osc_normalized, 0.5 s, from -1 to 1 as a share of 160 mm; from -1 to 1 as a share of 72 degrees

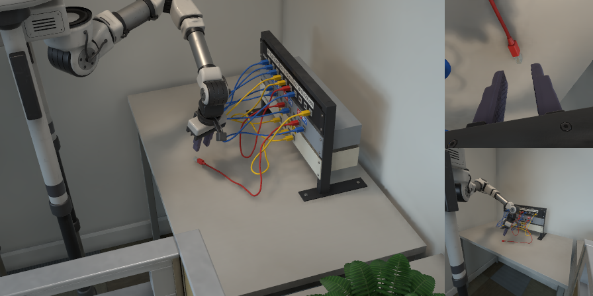R 553 -72 85, -13 31 -94, -93 -37 1, 28. Base. Camera 193 -1484 1111, 23 78 -58, 95 -32 -4

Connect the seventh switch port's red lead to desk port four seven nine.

[0.017, 0.034, -0.299, 0.167, 0.070, 0.047, 0.48, 0.000, 0.000, 0.000]
